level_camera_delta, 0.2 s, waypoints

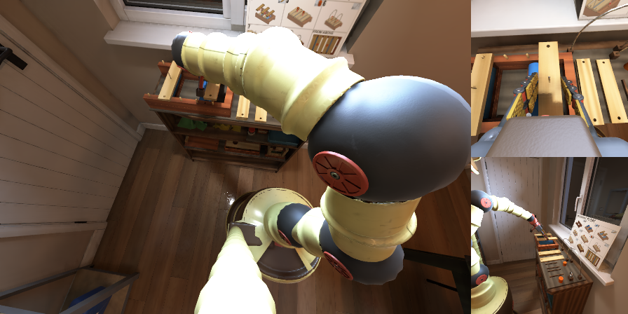R -86 486 545, 10 78 61, 99 -1 -15, 51. Base. Camera 627, 0 93 36, 100 0 0

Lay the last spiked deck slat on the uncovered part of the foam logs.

R450506507501499501490 B500500500
